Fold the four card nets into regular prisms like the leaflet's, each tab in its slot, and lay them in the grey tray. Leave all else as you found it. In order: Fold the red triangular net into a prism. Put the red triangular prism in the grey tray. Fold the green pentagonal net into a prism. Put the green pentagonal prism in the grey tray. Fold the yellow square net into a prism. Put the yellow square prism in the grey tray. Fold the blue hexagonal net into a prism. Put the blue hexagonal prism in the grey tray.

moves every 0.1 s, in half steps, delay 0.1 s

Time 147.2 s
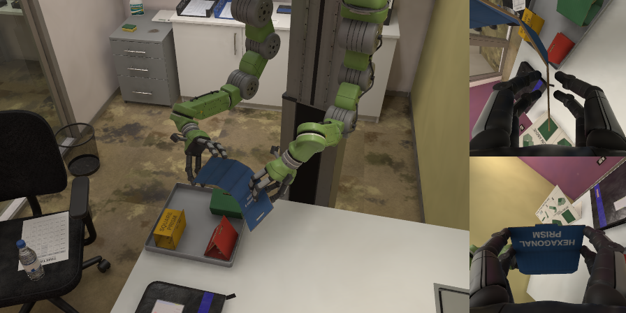C540 R473724504538519409444582494113t519434648i518564647m482564648r482435648e502718617 L513740489444583494578555529020t518518646i518482646m482482646r482518646e583719555

R493496534
R496496518
hold
hold
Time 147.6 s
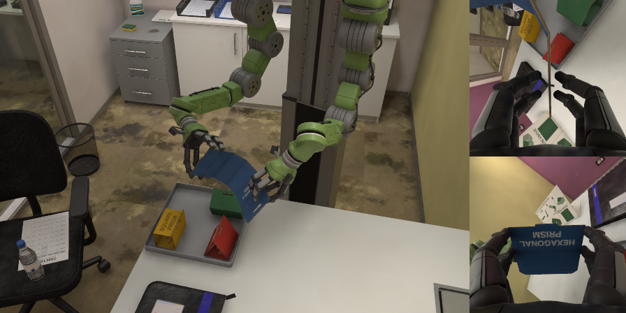C540 R471724511538519409444583494113t519434648i518564647m482564648r482435648e504718620 L513740490444583494578555529020t518518646i518482646m482482646r482518646e583719555

hold
hold
hold
R504502512496504500500 Lt500496500i500504500m500504500r500496500
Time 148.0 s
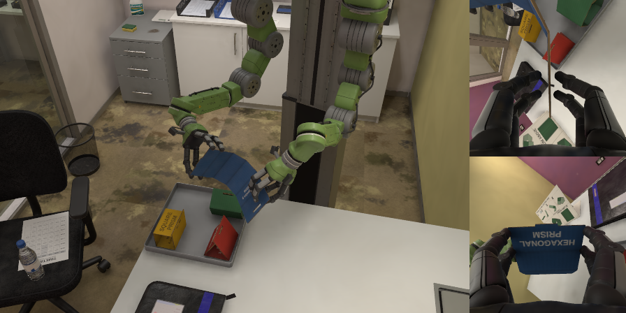C540 R471724510538519409444583493113t519434648i518564647m482564648r482435648e503718620 L513740489444583494578555529020t518518646i518482646m482482646r482518646e583719555

R508504520494508498500
R508504518496508498500 Lt500496500i500504500m500504500
Lt500496500i500505500m500504500r500496500
Lt500496500m500504500r500496500
